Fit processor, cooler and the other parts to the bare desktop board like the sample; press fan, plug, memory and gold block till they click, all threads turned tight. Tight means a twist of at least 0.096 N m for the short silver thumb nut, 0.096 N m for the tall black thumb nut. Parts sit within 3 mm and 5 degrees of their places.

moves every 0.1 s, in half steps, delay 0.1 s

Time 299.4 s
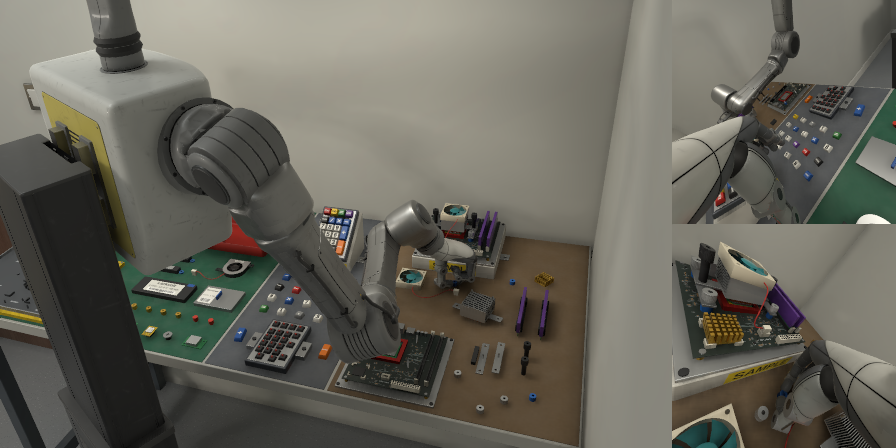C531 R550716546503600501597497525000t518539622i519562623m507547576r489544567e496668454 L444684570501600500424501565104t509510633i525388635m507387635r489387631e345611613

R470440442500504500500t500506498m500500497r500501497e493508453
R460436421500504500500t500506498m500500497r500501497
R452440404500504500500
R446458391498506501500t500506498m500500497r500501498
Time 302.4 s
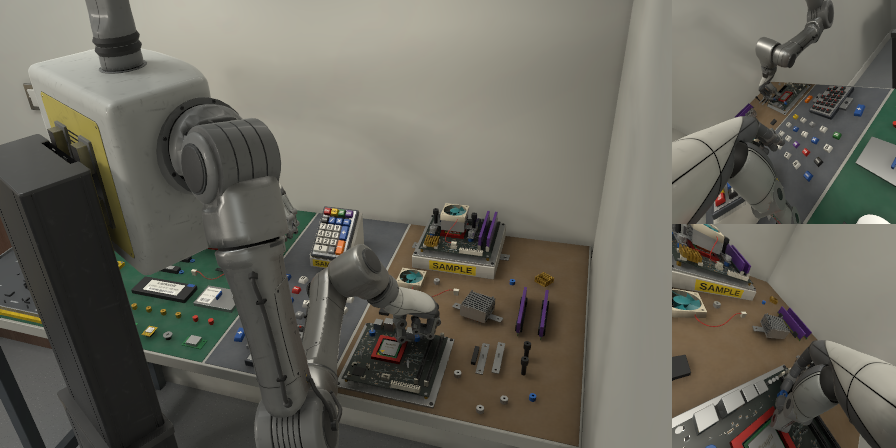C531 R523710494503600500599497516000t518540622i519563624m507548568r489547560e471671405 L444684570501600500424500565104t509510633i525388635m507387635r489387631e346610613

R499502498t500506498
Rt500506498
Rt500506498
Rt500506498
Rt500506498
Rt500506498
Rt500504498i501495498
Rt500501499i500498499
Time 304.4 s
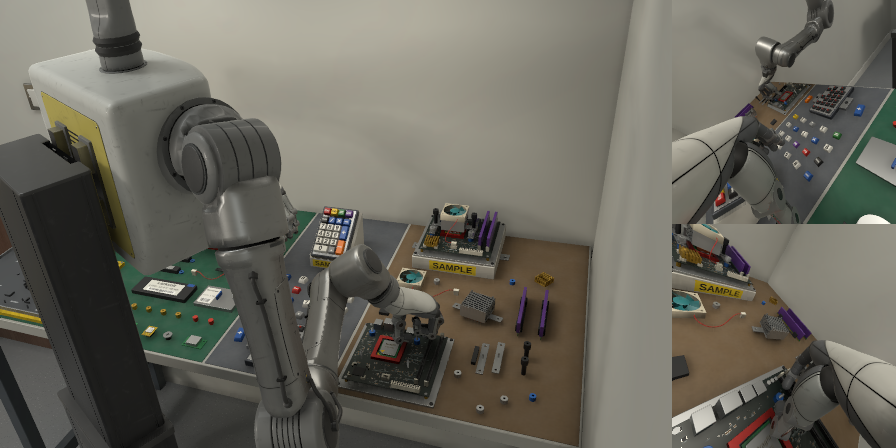C531 R523708494503600501598496517010t517532622i518569624m507547572r489545564e471671405 L444684570501600500424501565104t509510633i525388635m507387635r489387631e346610613

R585486433498460501500t500501500m500500505r500499505e585434399
R608498414500452500500t501503500r500500503e598402377
R616500408501448502500m500501502r500500502
R616498408501446502500
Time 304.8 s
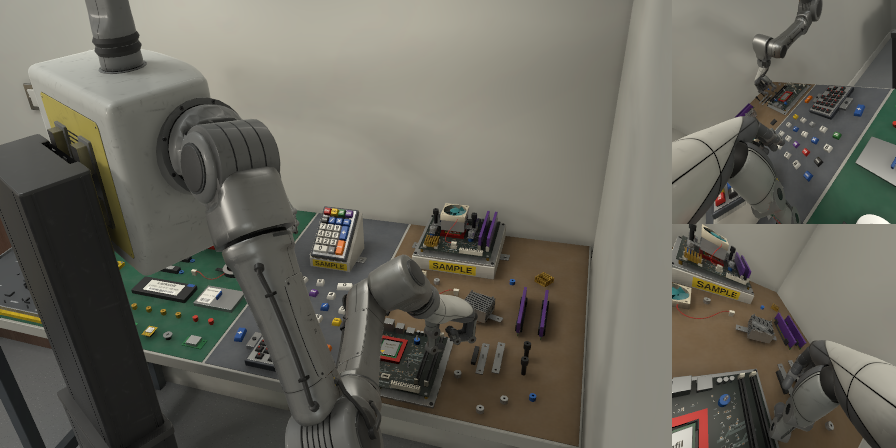C531 R540706481503600501590497544010t517532623i518569624m507547579r489543570e485659388 L444684570501600500424501565104t509510633i525388635m507387635r489387631e346610613

R615496409501446502500
R610496413500450500500
R603498420502454499500e594358466
R577512439502466499500e570402491
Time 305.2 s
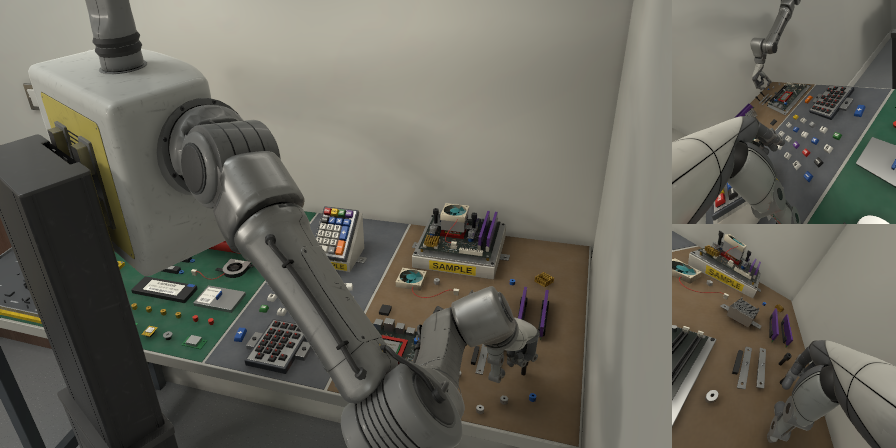C531 R563706463501600501568499573010t517532623i518569624m507547580r489543571e505631371 L444684569501600500424500565104t509510633i525388635m507387635r489387631e346610613

R546526461502480499500
R517526483
R502514493
R497506500
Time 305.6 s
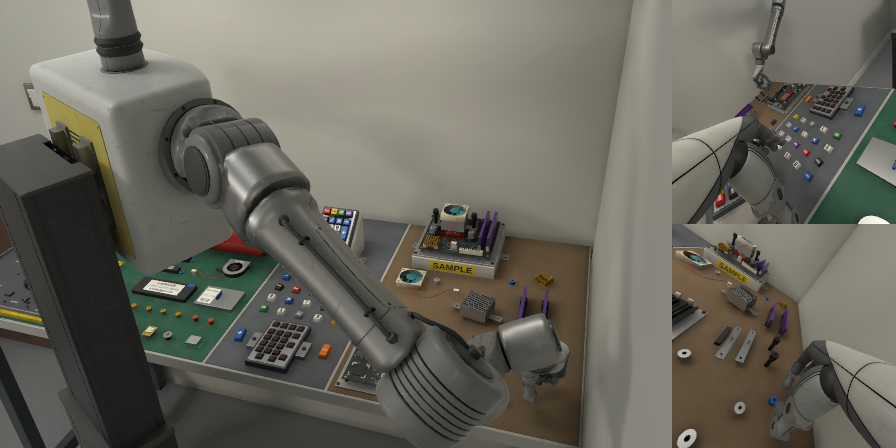C531 R572710457501600502558498581010t517532623i518569624m507547580r489543571e514619370 L444684569500600500424500565104t509510633i525388635m507387635r489387631e346610613

R497504500
hold
hold
hold
hold
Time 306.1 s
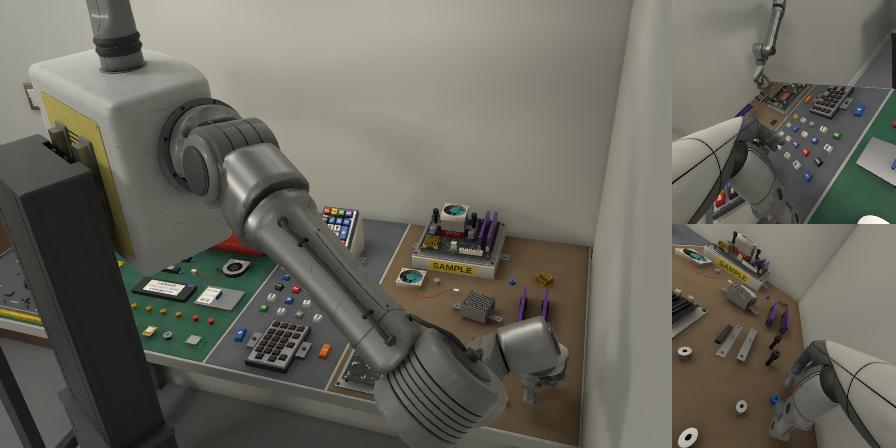C531 R572711456502600502558498581010t517532623i518569624m507547580r489543571e514620370 L444684569500600500424500565104t509510633i525388635m507387635r489387631e346610613

hold
hold
hold
R496498501
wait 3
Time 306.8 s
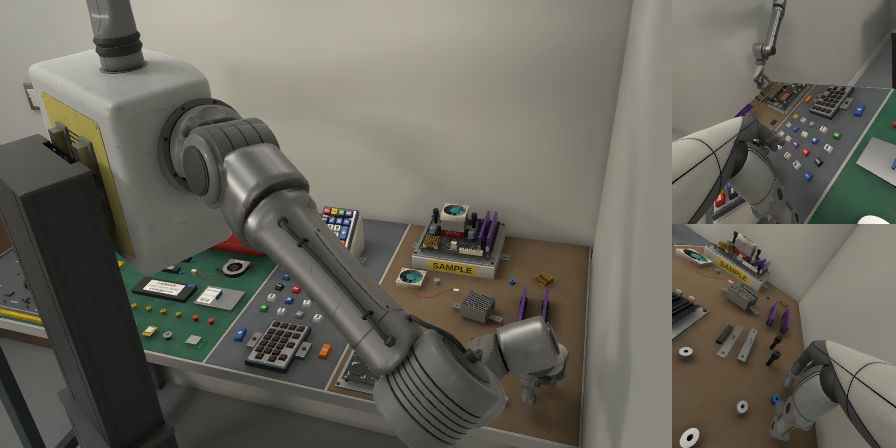C531 R571711457502600502558498581010t517532623i518569624m507547580r489543571e514620370 L444684569500600500424500565104t509510633i525388635m507387635r489387631e346610613

R498506501
R498512504
R498518504
R498518501
R497514500
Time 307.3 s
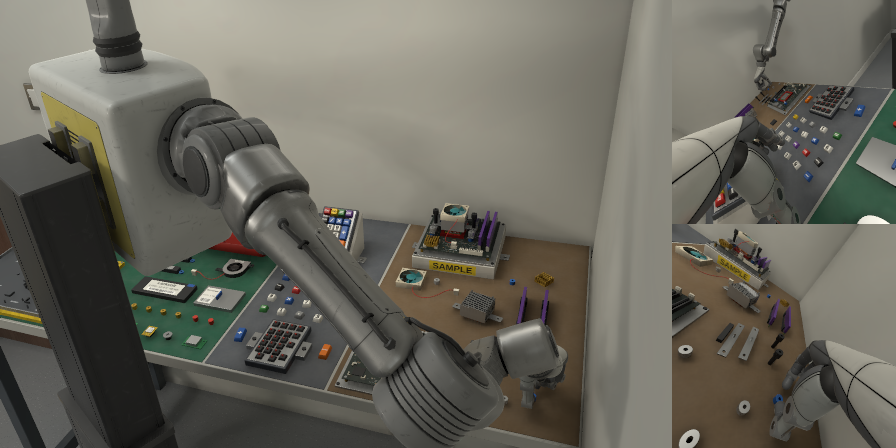C531 R571714457502600502558498581010t517532623i518569624m507547580r489543571e514622371 L444684569500600500424500565104t509510633i525388635m507387635r489387631e346610613

R497508500498500501500t501503500i500498500
R497504500t501506500i500495500
R499500498500500500500t501506500i500495500
Rt501506500i501495500
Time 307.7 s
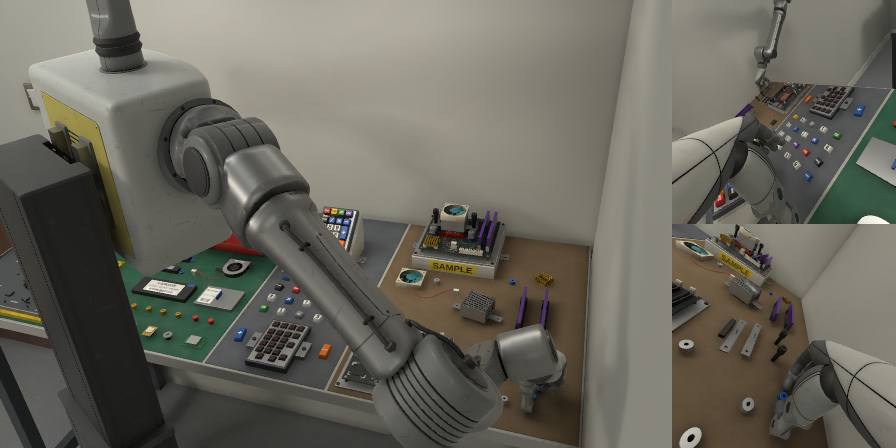C531 R571716457501600501558498581006t517535623i518567624m507547580r489543571e514623372 L444684569500600500424500565104t509510633i525388635m507387635r489387631e346610613

Rt501506500i501495500
Rt500502499i500498499
Rt500504498i500496498m500500499r500500499
Rt501506497i501493496m500500496r500500497
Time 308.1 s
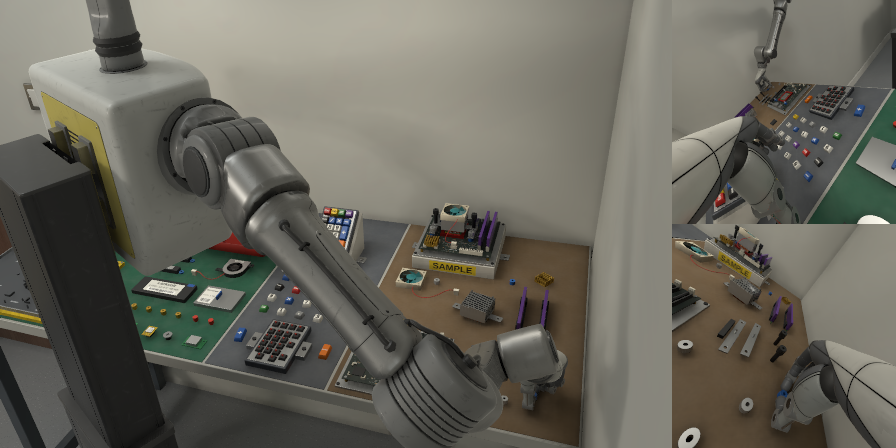C531 R572716457501600502558498581000t518540623i519565625m507547580r489543571e514623372 L444684569500600500424500565104t509510633i525388635m507387635r489387631e346610613

R497498500t500507497
R491482501i501493497m500500497r500500497
R486462505t500507498m500500497r500500497
R471438511t500507498i501494498m500500497r500500497
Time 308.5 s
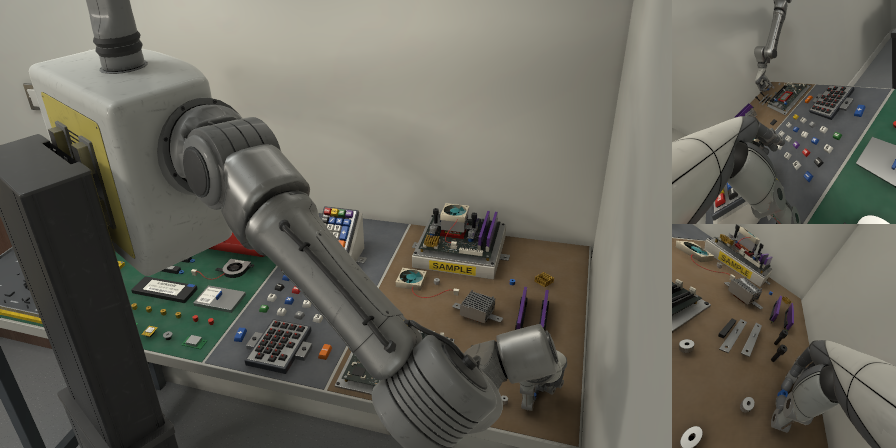C531 R571714457501600502558498581000t518540622i519563623m507547576r489543568e513622371 L444684569500600500424500565104t509510633i525388635m507387635r489387631e346610613

R453424517t500507498m500500497r500500497
R426428527t500507498m500500497r500501497
R404442535500496500500
R387466542501488502500t500506498i501493497m500500497r500501497
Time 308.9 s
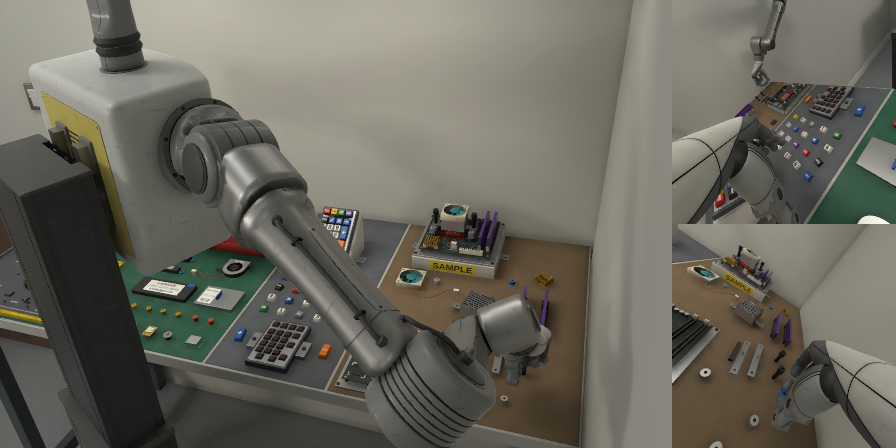C531 R560701461502600501558498581000t518541622i519564624m507547571r489544564e509618366 L444684569500600500424500565104t509510633i525388635m507387635r489387631e346610613

R378486547501478502500
R374500547500472500500
R375502546500468500500t500506497m500501498r500502499
R380504545501468502500
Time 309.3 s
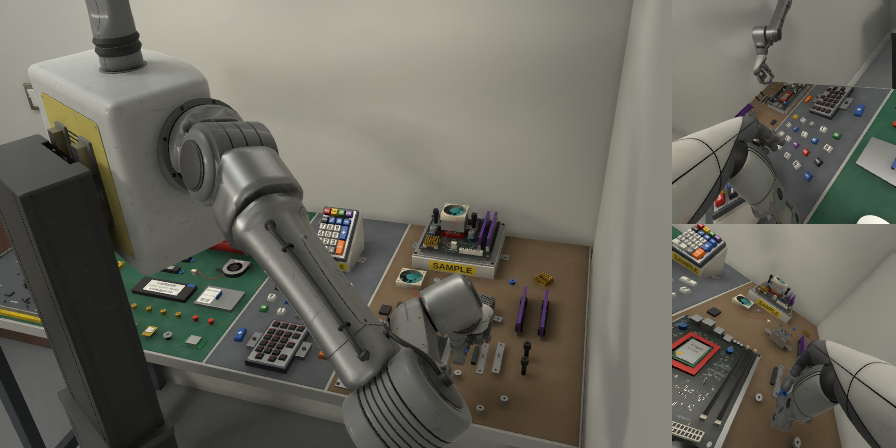C531 R535698471502600502545498589000t518541622i519564623m507548569r489545561e504624365 L444684569500600500424500565104t509510633i525388635m507387635r489387631e346610613

R387506542500470503500e500530517
R397510538500472503500e500534520
R406510534501474502500e495536524
R412514532501476502500e492538523
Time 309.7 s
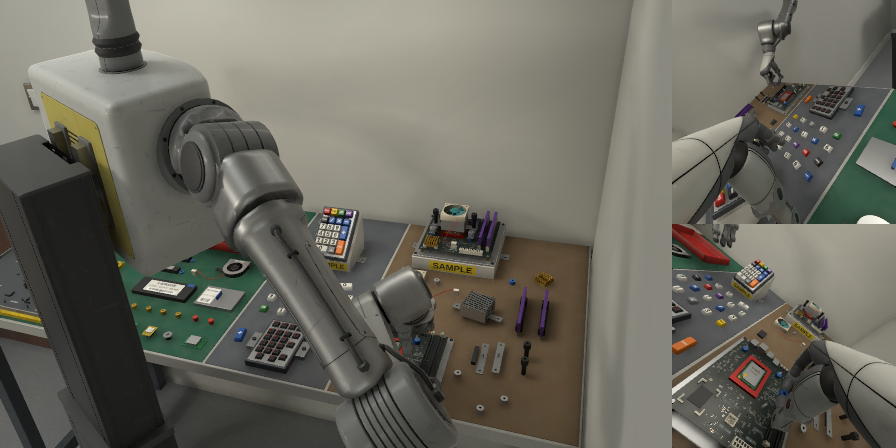C531 R516699478501600501528498596000t518540622i519564623m507548567r489547560e503629368 L444684569500600500424500565104t509510633i525388635m507387635r489387631e346611613

R416514531501478502500
R427514526501482502500
R443512520501486502500
R468510511
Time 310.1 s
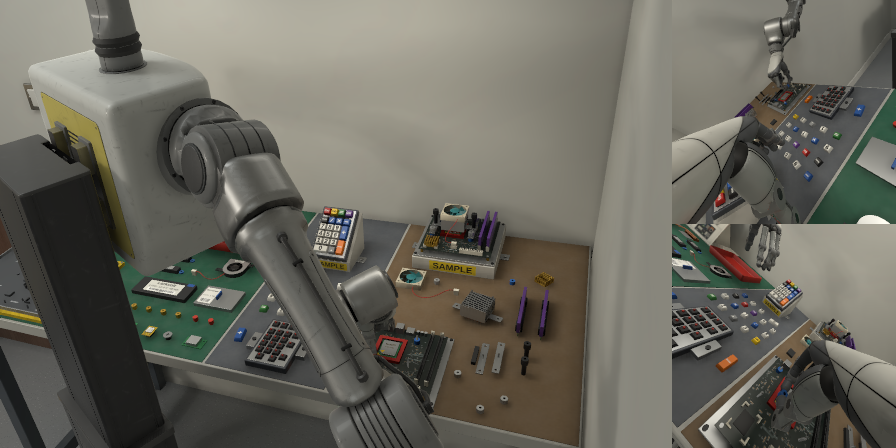C531 R499702485501600502513498599000t518540622i519564623m507548567r489547560e500637372 L444684570500600500424500565104t509510633i525388635m507387635r489387631e346611613

R488510504500496500500
R499508498
hold
hold
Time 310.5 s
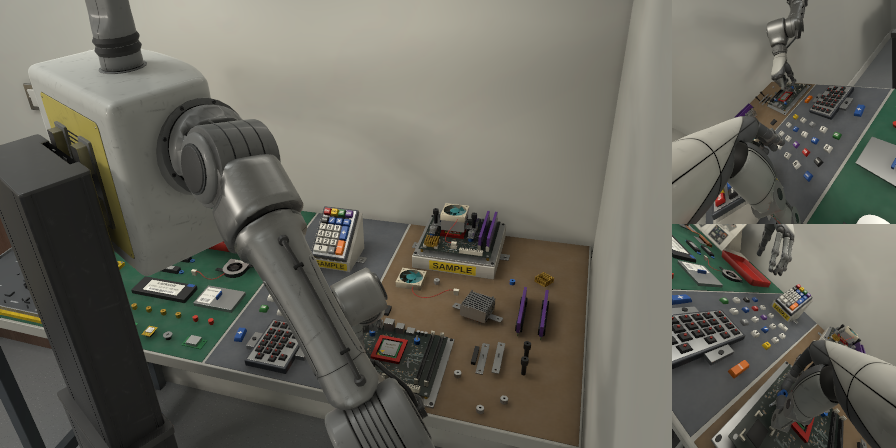C531 R495705486501600502509498600000t518540622i519564623m507548567r489547560e499640374 L444684570500600500424500565104t509510633i525388635m507387635r489387631e346611613

R499500498
hold
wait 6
R499502496501500502500
R500506493503500500500
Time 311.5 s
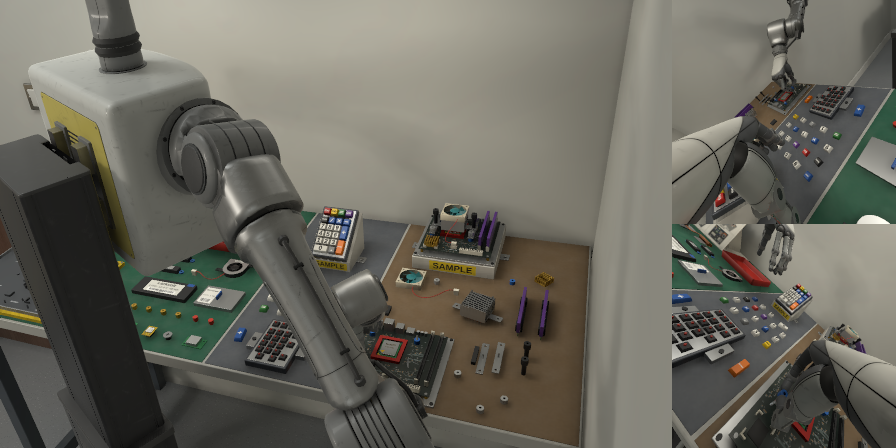C531 R495705486500600502509498600000t518540622i519563623m507548567r489547560e499640374 L444684570500600500424500565104t509510633i525388635m507387635r489387631e346610613

R500512493t500506498
R499516496
R499520498
R499520498
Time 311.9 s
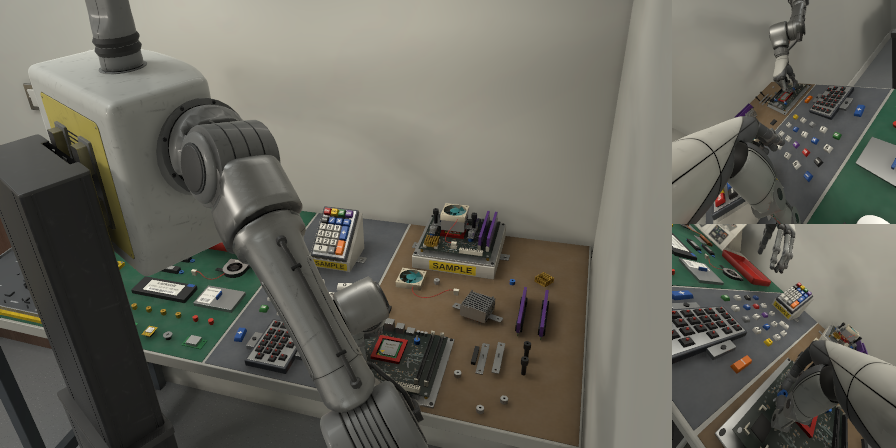C531 R495708485500600503509497600000t518540622i519563623m507548567r489547560e498640373 L444684569500600500424500565104t509510633i525388635m507387635r489387631e346610613

R499520498
R499518498
R499512498
R499506498
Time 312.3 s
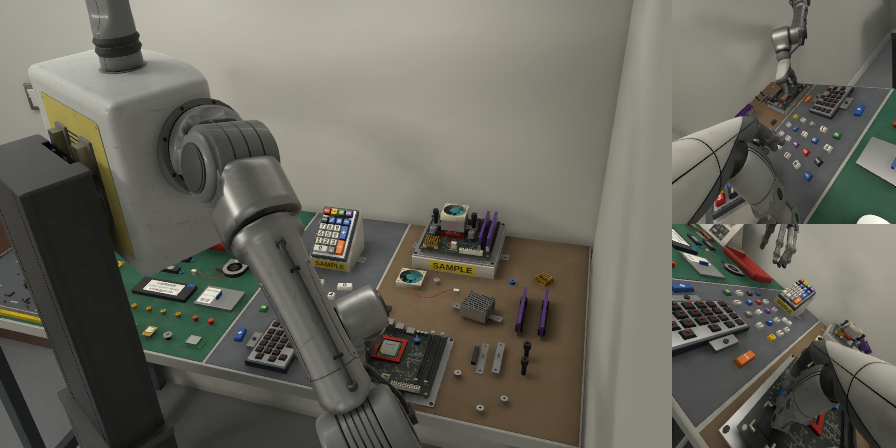C531 R495712485500600503509497600000t518540622i519563623m507548567r489547560e496642374 L444684570500600500424500565104t509510633i525388635m507387635r489387631e346610613

hold
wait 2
Rt500503499i501497499
Rt500499500i500499500
Ri500501500
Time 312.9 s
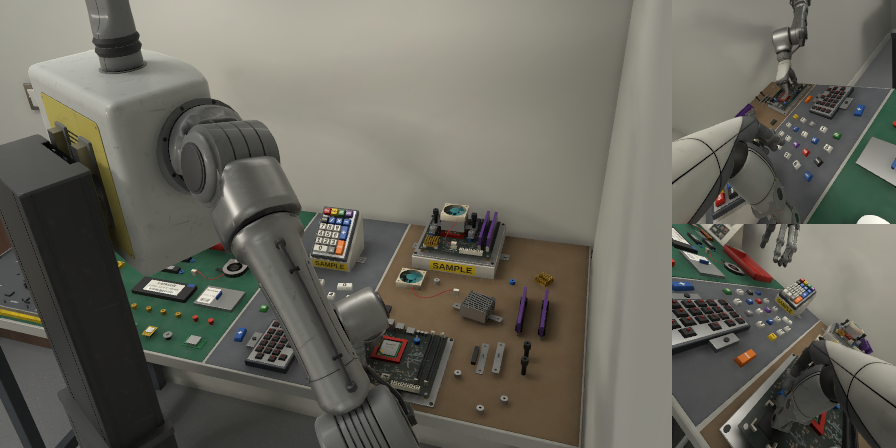C531 R495712485500600503509497600000t518540622i519564623m507548567r489547560e496642374 L444684570500600500424500565104t509510633i525388635m507387635r489387631e346611613

R499500498
Rt500499500i500501500
Ri500501500
Rt499497500i499503500
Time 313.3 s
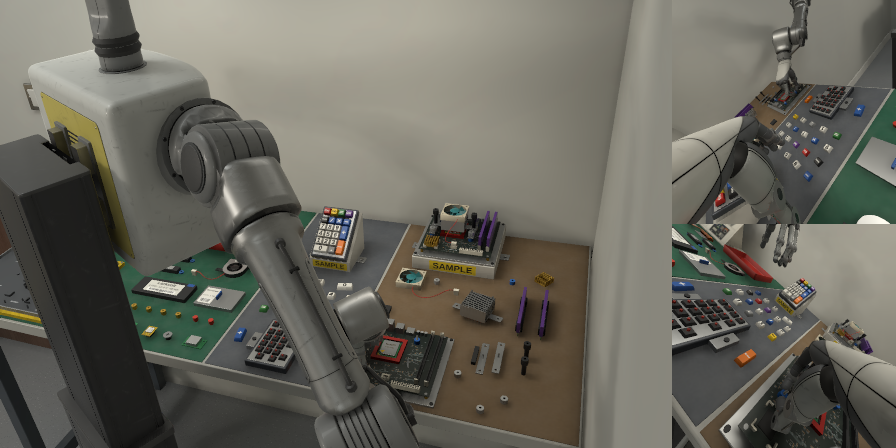C531 R495712485500600503509497600002t518538622i519565623m507548567r489547560e496642374 L444684570500600500424500565104t509510633i525388635m507387635r489387631e346611613

Ri499503500
Ri500503500
Ri500502500
R505490504t499495500i499503500m500499503r500499502
